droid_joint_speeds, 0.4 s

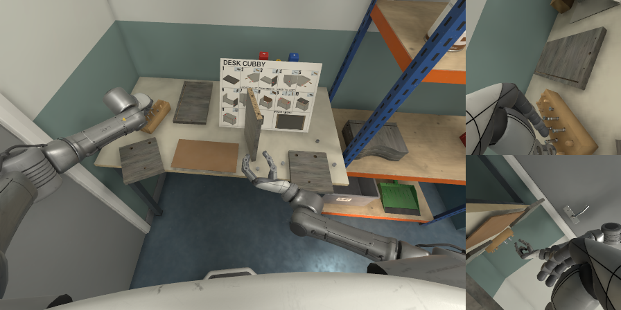R joints 4 41 -57 105 45 28 -120, 529 -126 958, 96 17 23, -16 98 -7, 45, tips 14 20 134, 25 81 135, 6 81 135, -11 83 132. L joints 47 37 -62 60 29 -36 16, 818 320 911, 21 36 -91, -87 50 0, 5, tips 16 -35 134, 17 -65 136, 7 -47 80, -11 -43 71. Torso joints 899. Base. Head -5 56. Camera 127 -6 1585, 56 -5 -83, -9 -100 0

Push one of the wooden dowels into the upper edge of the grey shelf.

[-0.09, -0.17, 0.34, 0.00, 0.28, -0.46, 0.08, 0.56, 0.000, 0.000, 0.000, 0.000, 0.000, 0.000, 0.000, 0.000, 0.000, 0.000, 0.000, 0.000, 0.00, 0.00, 0.00, 0.00, 0.00, 0.00, 0.00, 0.95, 0.000, 0.000, 0.000, 0.000, 0.000, 0.000, 0.000, 0.000, 0.000, 0.000, 0.000, 0.000, 0.000, 0.000, 0.000, 0.000, 0.00, 0.00]
